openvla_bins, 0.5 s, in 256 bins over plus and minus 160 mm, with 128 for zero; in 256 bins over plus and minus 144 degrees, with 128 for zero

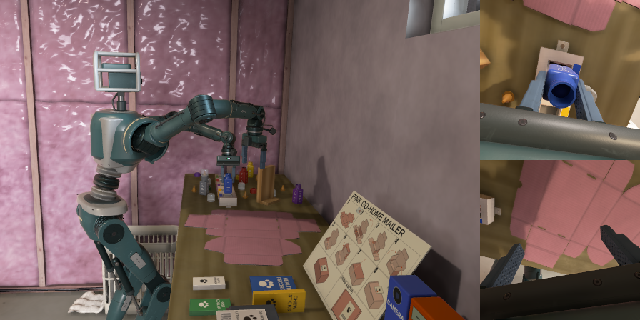R 55 13 1608, -4 98 21, 59 19 -79, 110. L -58 100 1879, 0 100 -6, -99 -1 -12, 39. Base. Camera 1424, 4 -98 -21

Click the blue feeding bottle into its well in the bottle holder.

128 128 128 128 128 128 255 127 150 132 128 128 128 71 128 128 128
